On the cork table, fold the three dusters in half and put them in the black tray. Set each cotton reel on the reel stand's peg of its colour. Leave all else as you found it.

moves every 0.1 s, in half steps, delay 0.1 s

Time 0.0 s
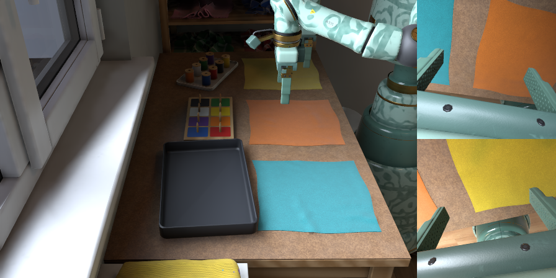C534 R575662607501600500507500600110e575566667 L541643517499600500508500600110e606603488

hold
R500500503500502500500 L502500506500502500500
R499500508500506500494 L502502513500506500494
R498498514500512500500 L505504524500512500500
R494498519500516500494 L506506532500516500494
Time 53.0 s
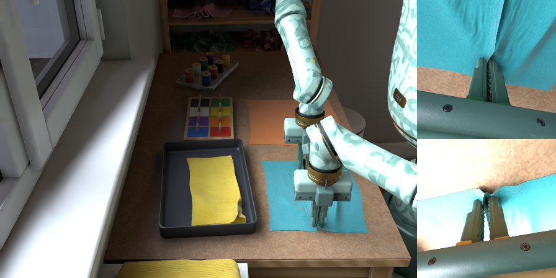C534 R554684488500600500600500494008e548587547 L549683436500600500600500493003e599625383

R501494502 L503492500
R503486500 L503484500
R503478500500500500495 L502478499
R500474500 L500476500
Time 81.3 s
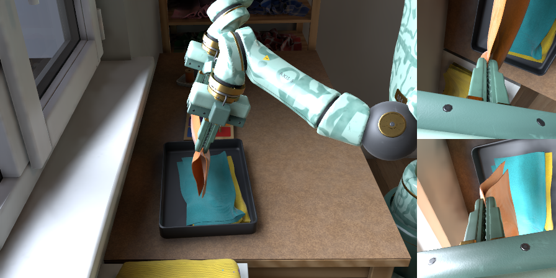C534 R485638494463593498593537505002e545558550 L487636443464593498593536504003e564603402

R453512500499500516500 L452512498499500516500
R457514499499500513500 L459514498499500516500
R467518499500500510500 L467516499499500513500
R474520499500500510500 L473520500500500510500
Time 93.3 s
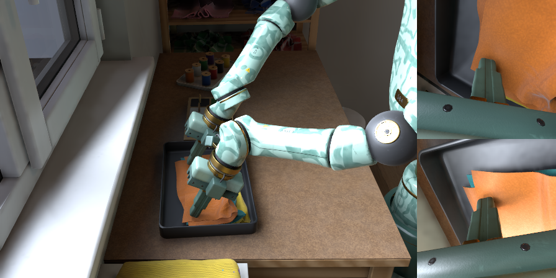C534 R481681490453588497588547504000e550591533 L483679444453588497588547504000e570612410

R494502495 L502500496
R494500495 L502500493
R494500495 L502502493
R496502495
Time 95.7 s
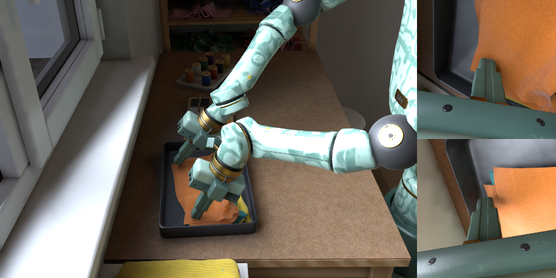C534 R473679488439579497579561504000e552593529 L483679442453588497588547504000e570613408

R496516501
R500518500500500503500
R502514499
R500506500
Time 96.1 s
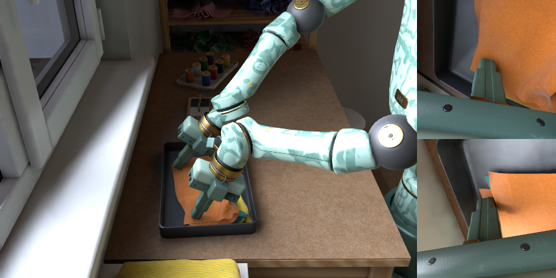C534 R472682488437578497577563504000e554597526 L483679442453588497588547504000e570613408

L500502500
hold
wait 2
L500502497
L502500496
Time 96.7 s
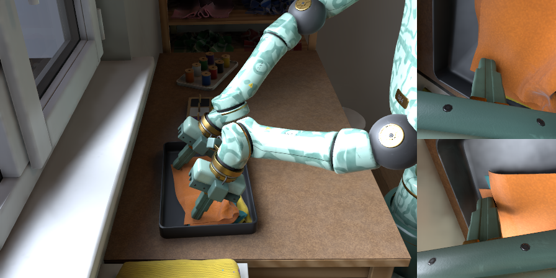C534 R472682488437577497577564504000e554597525 L483679442453588497588547504000e570613409

L502500493
L502502493
L501502494
L501502494
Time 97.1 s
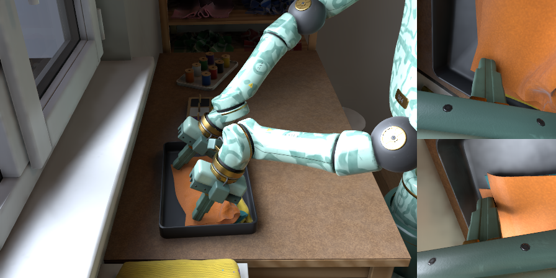C534 R472682488437577497577564504000e554597525 L484679441453588497588547504000e571613407

L502500493
L501500492
L501502492
L501502492
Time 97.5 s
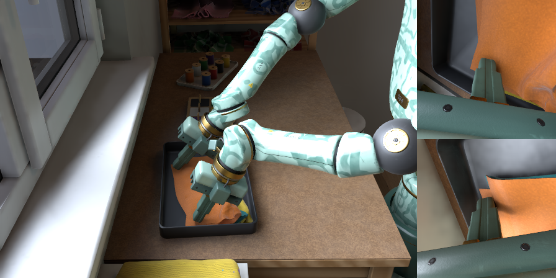C534 R472682488437577497577564504000e554597525 L484679440453588498588547504000e571613406

L502500493
L501500494
L500502497
hold
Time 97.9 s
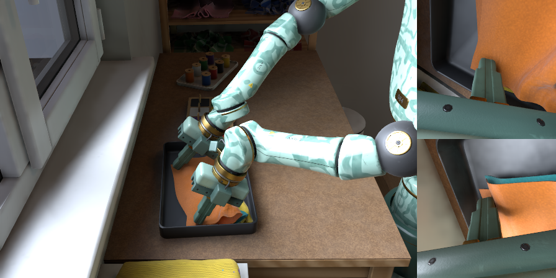C534 R472682488437577497577564504000e554597525 L485679438453588498588547504000e572614405

hold
R503500500 L500496500
R504494502 L500492500
R506488501 L500486500
R506480501 L502480499
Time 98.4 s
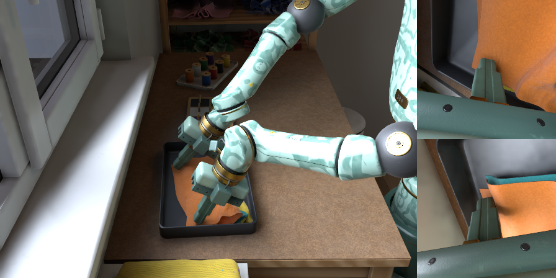C534 R472681488437577497577563504000e554596526 L485679438453588497588547504000e572614404

R507472500 L503476500
R509468499 L504474499
R512466499 L504470502
R513464501 L506468501
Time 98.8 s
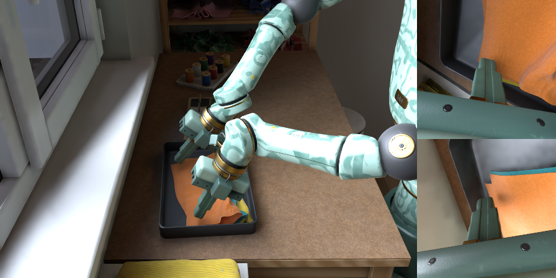C534 R474676488437577497577563504000e551591531 L485674438453588497588547504000e572614402

R517464500 L507466500
R518464501502500499500 L509468499
R523464508505496496500 L511472502
R526464518510492493540 L513476501502500499540
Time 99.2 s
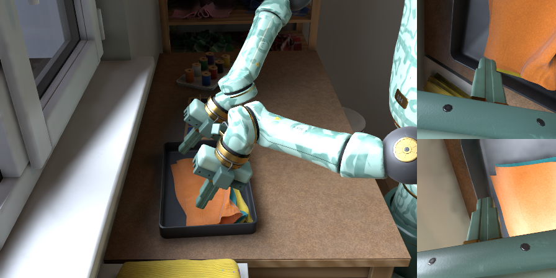C534 R477669488437578497577563504000e548585537 L486667438453588497588547504000e573613399

R533466538512490489540e488446541 L514482499502496496540
R537468555513488488537 L516486498501492492540
R539470568513488488500 L519486496502492489540
R543474575513488488500 L522484496502492489537
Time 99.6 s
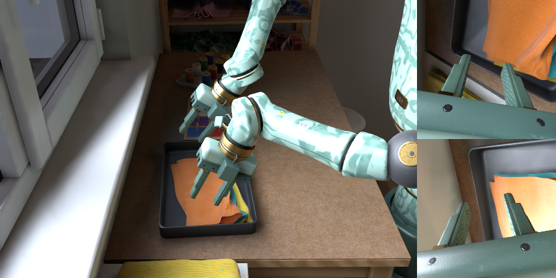C534 R483661495442581499580558514046e546574546 L489663438456590497589544507043e574614398

R540480579513488488500 L527488493502490489500
R537486575513488488500 L530488490505490489500e503498488
R532492571515490489500 L533488488505490489500
R527498564515490489500 L534488485502490489500
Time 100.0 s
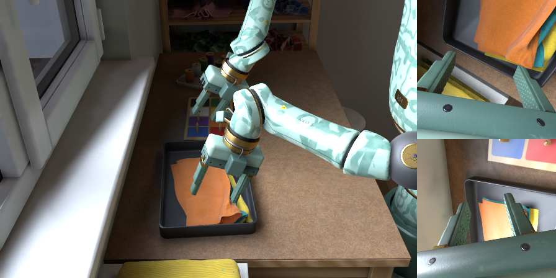C534 R491657511448586502583549527046e547565560 L495660436463593496592537514080e574614396

R526500563515490489500 L537490486502492489500
R525500561514490492500e515490538 L541490485502492489500
R526500563514490492500e518494541 L544490483502492489500
R525498561515490489500e518496539 L547490483503490488500
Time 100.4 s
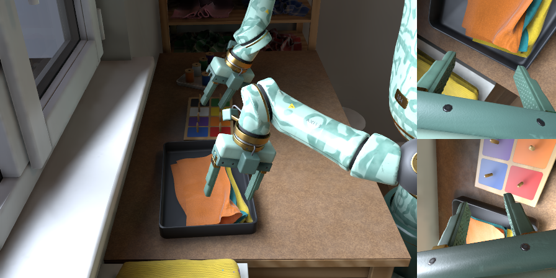C534 R497657524454588507583540538046e550561568 L502658433471595496593530520080e577615393

R524498560515492489500e521500542 L550492481503490488500
R524500560514492492500e523506542 L552492480502490489500
R523502562514490492500e524504540 L555492477502492489500
R520498562516490491500e522496534 L557492476503492488500
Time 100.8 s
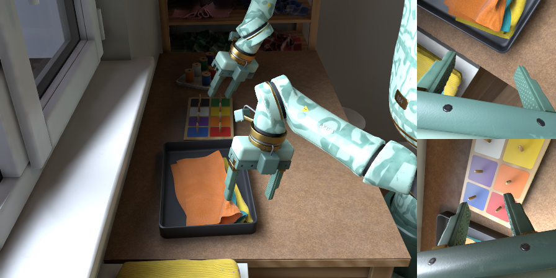C534 R502657537459590514583531547046e555561577 L513656429478598496594522527080e581616387

R522500561516490491500e522502534 L560494474503490488500
R519498560514490492500e524502532 L560494474503490488500
R518500561513490491500e524500530 L563494474502490489500
R516500560515492489500e524504530 L566496472502492489500
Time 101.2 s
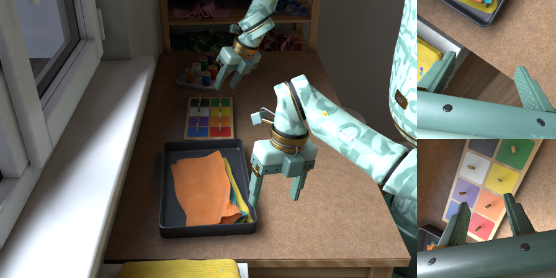C534 R506656550463591520580520556046e560561585 L525655424486599497593514534080e587616380

R516500555514492492500e522506526 L566498472503492488500
R512498551512492493500e519502523 L560498474505492489500
R509496546511492495500e520504520 L555496477503492490500
R511500542510494493500e519506519 L552500480501494492500
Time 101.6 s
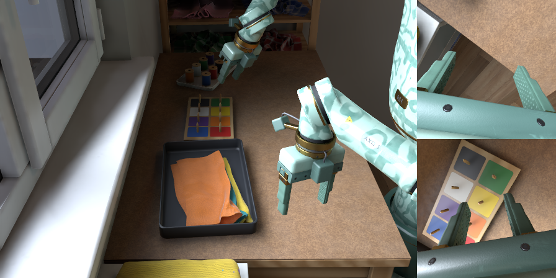C534 R508656562467591526577510563046e565561590 L538654418493600499592507539080e594614371

R509500536508494494500e510500510 L543500481501494492500
R507500530508496497500 L535500484
R503498520506496498500 L528498487501496494500
R503498515505498496500 L520498490
